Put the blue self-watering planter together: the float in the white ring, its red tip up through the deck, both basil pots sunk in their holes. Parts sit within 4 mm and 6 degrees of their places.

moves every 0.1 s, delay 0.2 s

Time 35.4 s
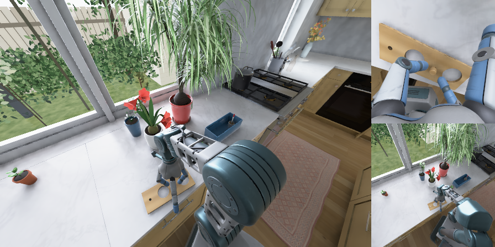C543 R483653305504598481598500518037t500472657i624500638m500528658r376500638e519551269 E530543

R500501500
hold
hold
Rt500506500m500494500
Rt500512500m500488500
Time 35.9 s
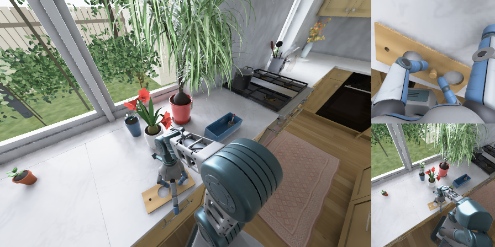C543 R483654304503598482598500518037t500472657i624500638m500528658r376500638e519551269 E530543

Rt500512500m500487500
Rt500503499m500495498
Rt500510495i498500502m500483492r502500502
Rt500517490i495500505m500473484r505500505
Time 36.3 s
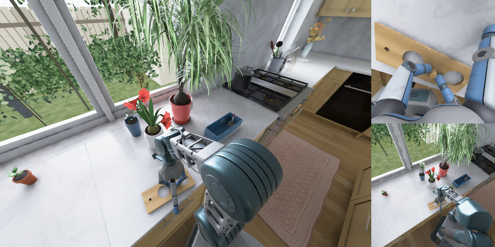C543 R483654304503598482598500518016t500483657i624500638m500518658r376500638e519551269 E530543

Rt500522487i493500506m500467478r507500506
Rt500522487i493500506r507500506
Ri493500505m500468478r507500505
Ri493500505r507500505
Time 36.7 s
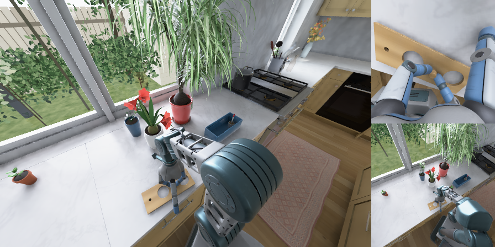C543 R483654304503598482598500518011t500485656i617500644m500515656r383500644e519551269 E530543

Ri493500505r507500505
R500498499i493500505r507500505
R501490499500497501500i493500505r507500504
R501481500501494502500i496500502r503500502
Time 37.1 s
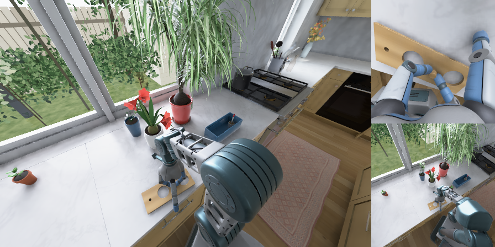C543 R483654304503598482598500518011t500485656i610500650m500515656r391500650e519551269 E530543

R501474501503490504500i500500499r502500501
R502472501505487506500i503500498r503500501
R503472501506485507500
R503473501506483506500r503500502
